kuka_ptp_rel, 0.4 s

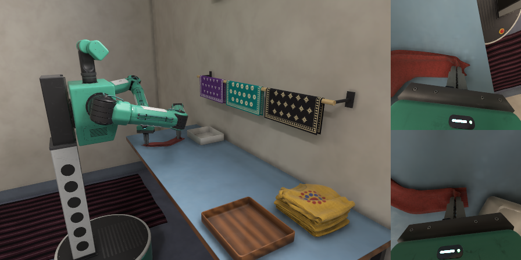R joints 73 -4 -86 66 -107 87 -48, 600 142 22, 0 1 -100, 88 47 0, 3. L joints 95 39 -122 134 73 -66 -25, 367 154 21, -2 0 -100, -85 53 2, 2. Torso joints 607. Base. Camera -67 -1464 637, 42 85 -31, 89 -45 -3

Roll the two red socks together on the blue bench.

R: PTP_REL {A1 0.01, A2 0.04, A3 0.00, A4 -0.02, A5 0.00, A6 -0.01, A7 -0.05}
R: GRIP(0.6)
L: PTP_REL {A1 -0.03, A2 -0.14, A3 0.09, A4 0.00, A5 0.03, A6 -0.04, A7 0.13}
L: GRIP(0.0)
